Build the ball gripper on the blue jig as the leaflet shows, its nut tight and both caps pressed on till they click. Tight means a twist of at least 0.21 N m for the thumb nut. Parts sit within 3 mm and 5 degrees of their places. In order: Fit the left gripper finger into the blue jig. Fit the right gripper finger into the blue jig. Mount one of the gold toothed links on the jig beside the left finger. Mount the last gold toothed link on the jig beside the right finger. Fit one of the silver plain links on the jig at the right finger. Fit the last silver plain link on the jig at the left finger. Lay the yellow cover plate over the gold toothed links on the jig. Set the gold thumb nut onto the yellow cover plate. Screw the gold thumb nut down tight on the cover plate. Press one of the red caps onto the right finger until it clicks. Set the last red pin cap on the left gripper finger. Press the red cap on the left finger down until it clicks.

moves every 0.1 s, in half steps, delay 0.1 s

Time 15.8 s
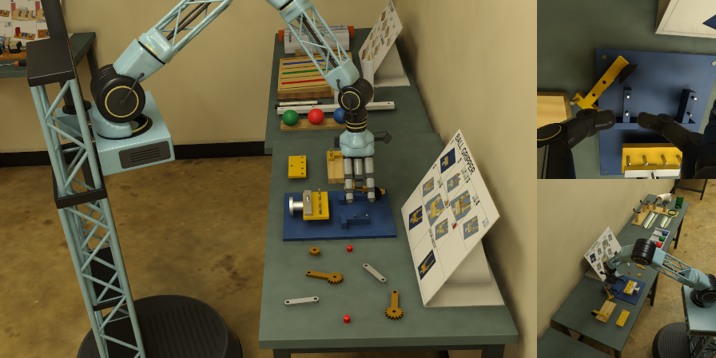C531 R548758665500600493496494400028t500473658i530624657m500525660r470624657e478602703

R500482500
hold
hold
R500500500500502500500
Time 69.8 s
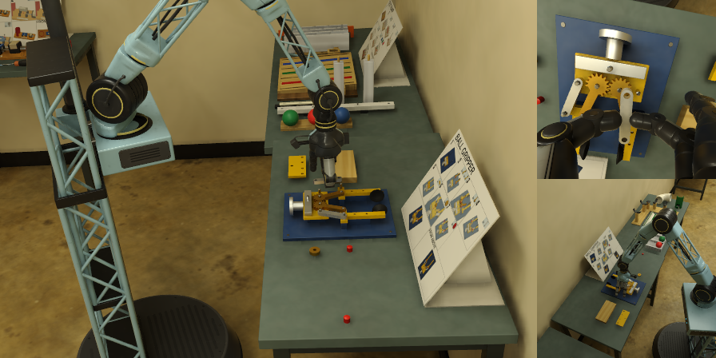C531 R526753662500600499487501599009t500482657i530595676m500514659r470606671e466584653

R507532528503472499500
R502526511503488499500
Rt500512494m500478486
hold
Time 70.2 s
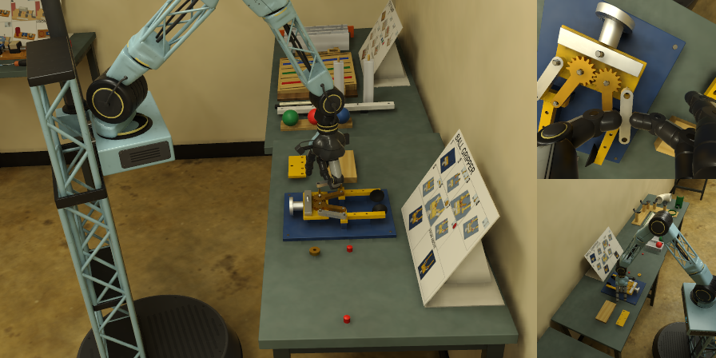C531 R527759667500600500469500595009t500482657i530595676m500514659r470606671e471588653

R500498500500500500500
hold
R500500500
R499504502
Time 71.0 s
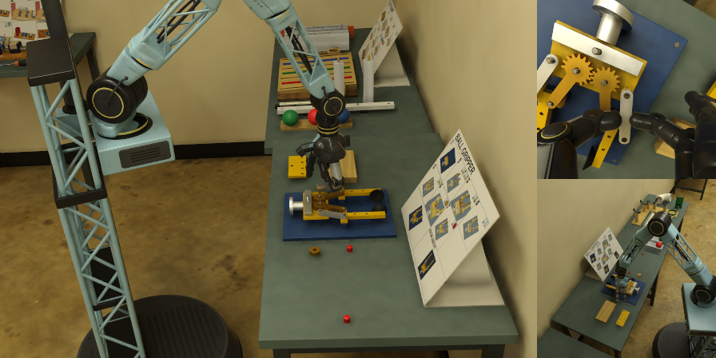C531 R528761667500600501469499595009t500481657i530595676m500514659r470606671e472590653

R500514500
R500512500
hold
R500500500
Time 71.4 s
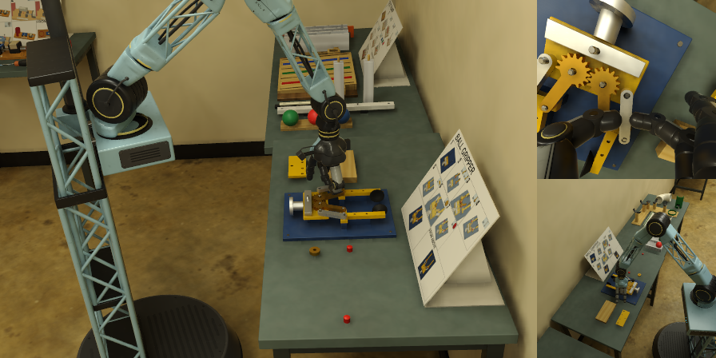C531 R528763667499600501469499595009t500481657i530595676m500514659r470606671e474592653

hold
hold
Rt500506497m500488493
R500498500t500499500m500499500
R500496500m500501500
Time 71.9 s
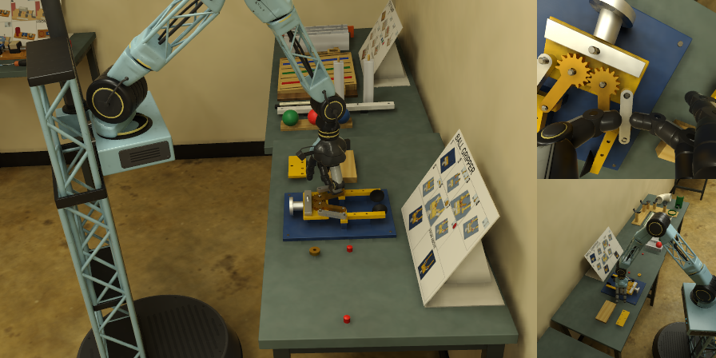C531 R528763667500600501469499595009t500481657i530595676m500514659r470606671e474592653

R500492500
R500478500t500500499
R499464502
R496464505t500497500i500505497m500504500r500503498
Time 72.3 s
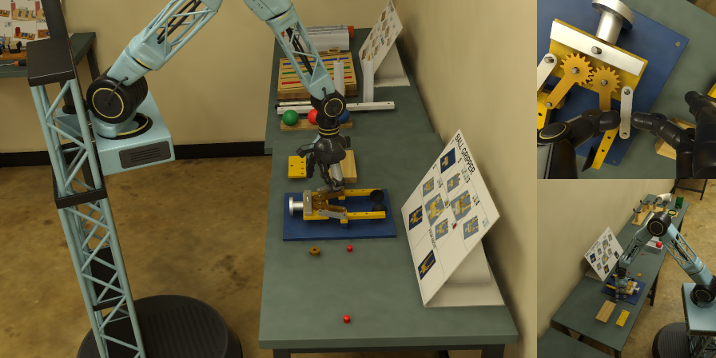C531 R528760667500600501469499595012t500480657i530595676m500516660r470606671e473590653

R493474508500502500500t500493501i500516491m500508500r500510493
R493484515500504500500t500490501i500520488m500511500
R491490520499506502500t500487502i500519488m500512500r500508494
R490494522t500487502i500515489m500512500r500506495
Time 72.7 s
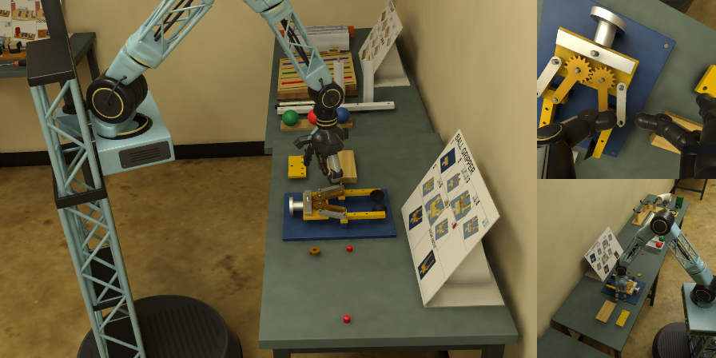C531 R527755670500600501471499596027t500473657i530611667m500524659r470615665e469586654

R490496522500504500500t500487507m500512506r500505496
R489496521500504500500t500488512i500506495m500512511r500505496
R489498521500504500500t500488515m500511514r500505496
R490500522500504500500t500488513i500502498m500510513r500505495
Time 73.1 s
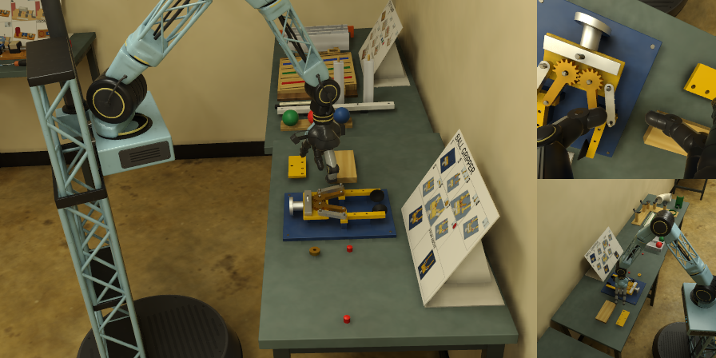C531 R524754675500600500474500596057t500458666i530623658m500539668r470619662e468585657

R490500522500506500500t500488507m500511508r500505496
R490498524t500489503m500511504r500504496
R490500524500504500500t500489500m500511501r500503497
R489500521500504500500t500489499i500501500m500512500r500505496
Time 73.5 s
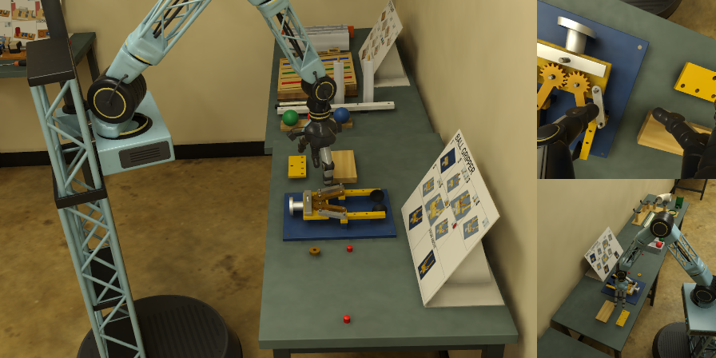C531 R522754679500600500477500597085t500444676i530624657m500553678r470621660e467584661

R489500521500504500500t500489499m500512500
R488500523500504500500t500489500m500512500
R490502524500504500500t500488500m500512500
R490502522500504500500t500488500m500511500
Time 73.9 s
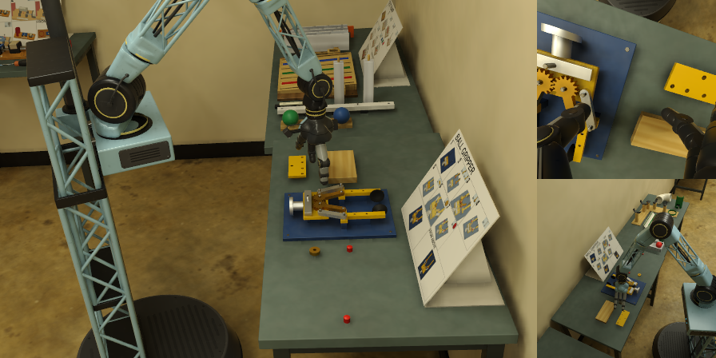C531 R520754684500600500480500598112t500431676i530625656m500567678r470623658e467583665

R490500522500504500500t500488500m500511500r500502498
R490500522500504500500t500490500m500511500
R490502524500504500500t500490500m500509500
R488502523500504500500t500494500
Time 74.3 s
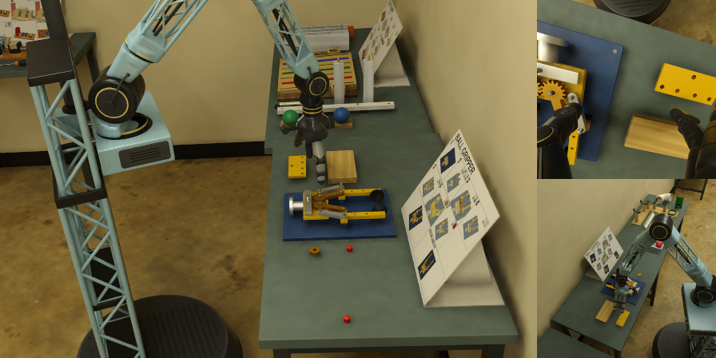C531 R518754689500600500483500599139t500418676i530625657m500581678r470623658e466582669

R488502523500504500500
R489502521500504500500
R490504522500504500500
R490504522500504500500
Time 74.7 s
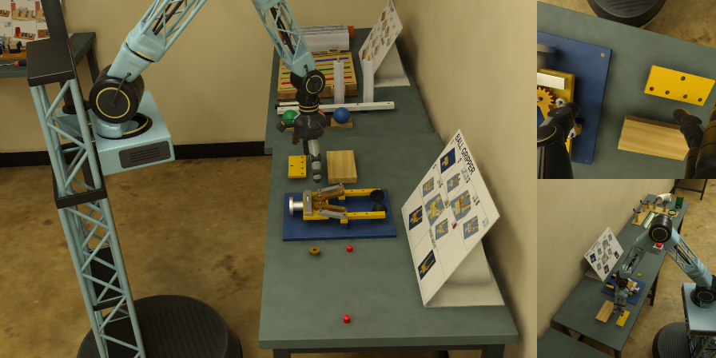C531 R515755694500600500487500599147t500413676i530625657m500584678r470623659e466582673

R490502522500504500500
R490502522500504500500
R489504521500504500500
R488504523500504500500
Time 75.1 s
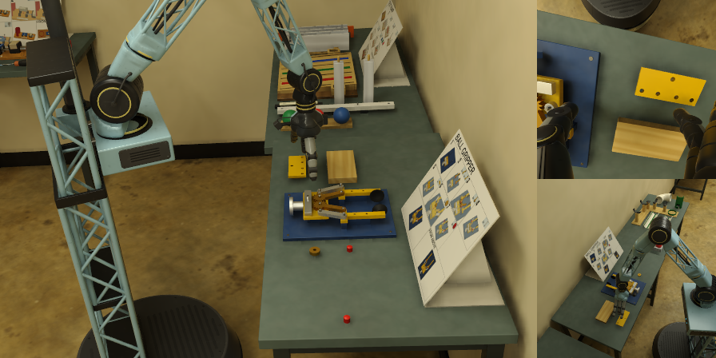C531 R513755699500600500490500599148t500413676i530625657m500584678r470623659e466582677

R488504523500504500500
R489504521500506500500
R490504522
R490504522500504500500
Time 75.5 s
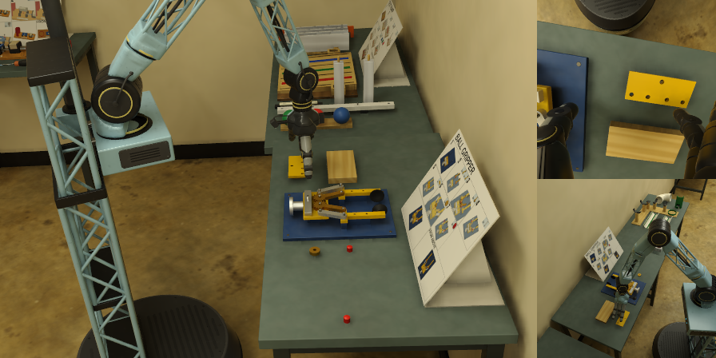C531 R511756704500600500494500600148t500413676i530625657m500584678r470623659e465582682

R490504522500504500500
R489504521500504500500
R489504521500504500500
R490506522500504500500
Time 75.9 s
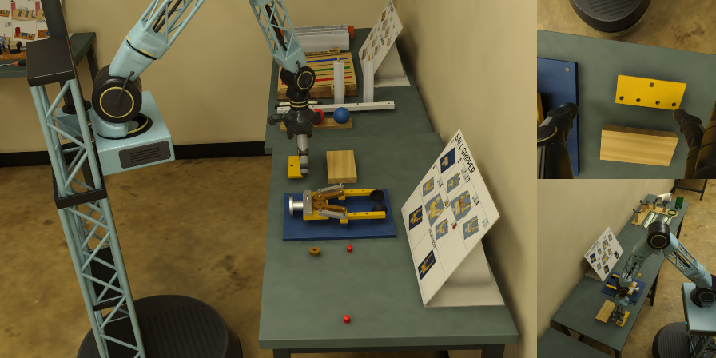C531 R508757708500600500496500600148t500413676i530625657m500584678r470623659e465582686

R490506522500504500500
R490506522500504500500
R489506521500504500500
R490508522500504500500
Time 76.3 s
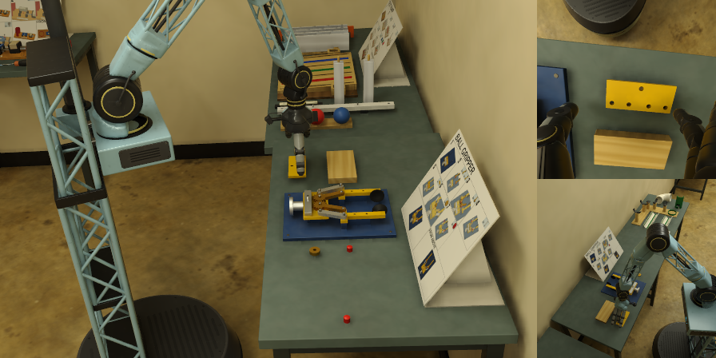C531 R506759713500600500500500600148t500413676i530625657m500584678r470623659e465583690

R490508522500504500500
R491508520500504500500
R492508518500504500500
R494506511
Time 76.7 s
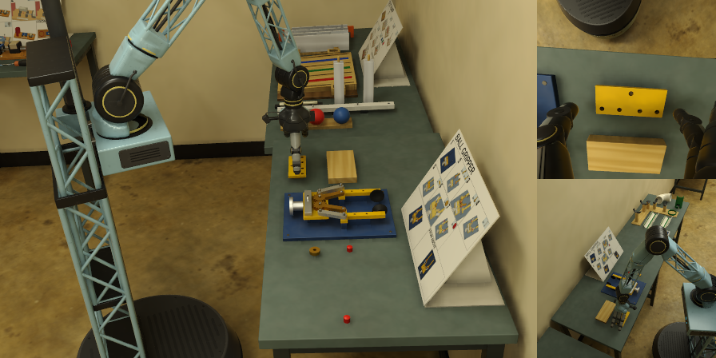C531 R504760718500600499503501600148t500413676i530625657m500584678r470623659e464584695

hold
hold
hold
R503514503
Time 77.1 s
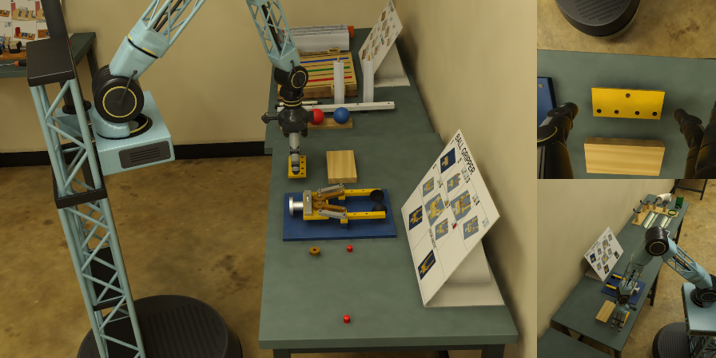C531 R504761718500600499503501600148t500413676i530625657m500584678r470623659e464585696

R507528504
R509538505
R506536502
R502528501
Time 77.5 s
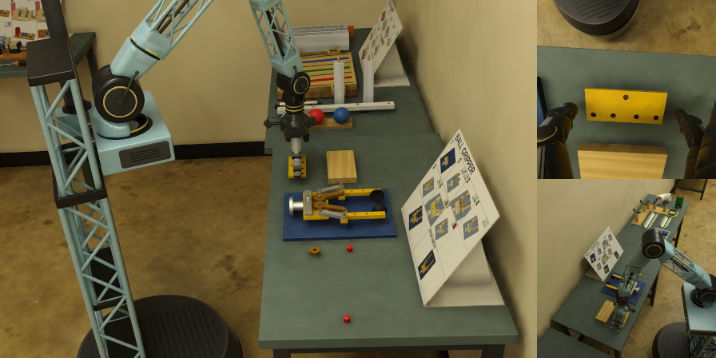C531 R505767719500600499503501600148t500413676i530625657m500584678r470623659e468589698

R500520500
R500510500
hold
hold
